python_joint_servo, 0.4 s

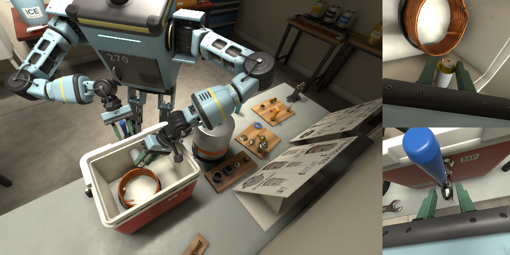R joints 85 18 -92 123 26 -74 64, 390 76 914, 49 47 -73, 70 -72 1, 38. L joints 119 59 -123 117 77 -23 -76, 488 185 922, 38 -56 -74, 50 -55 67, 38. Torso joints 457. Base. Camera 807 393 1542, -64 -8 -76, -20 98 6
right.servo_j([1.481, 0.313, -1.608, 2.150, 0.458, -1.299, 1.113])
right.gripper.move(0.038)
left.servo_j([2.083, 1.022, -2.151, 2.046, 1.339, -0.401, -1.332])
left.gripper.move(0.038)
torso.move(0.457)
base.move(0.000, 0.000, 0.000)

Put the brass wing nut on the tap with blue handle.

right.servo_j([1.489, 0.320, -1.598, 2.174, 0.478, -1.312, 1.112])
right.gripper.move(0.050)
left.servo_j([2.096, 1.036, -2.151, 2.058, 1.353, -0.418, -1.345])
left.gripper.move(0.048)
